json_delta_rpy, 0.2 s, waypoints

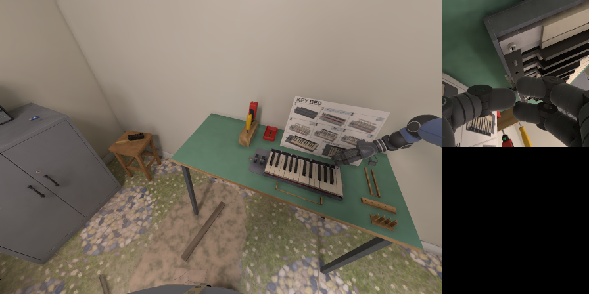R 806 -451 63, 0 78 -63, -84 35 43, 0, tips 0 -11 158, 15 10 160, -15 8 159. Base. Camera 131 1 700, 71 15 -69, 19 -98 -1

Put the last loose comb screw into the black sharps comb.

{"arm": {"position": {"x": -1.6, "y": 17.2, "z": -2.6}, "rotation": {"roll": 4.0, "pitch": 0.0, "yaw": 1.4}, "thumb": {"thumb_x": 0.0, "thumb_y": 1.3, "thumb_z": -1.1}, "index": {"index_x": 0.0, "index_y": -1.0, "index_z": -1.1}, "middle": {"middle_x": 0.0, "middle_y": -0.2, "middle_z": -0.1}}}
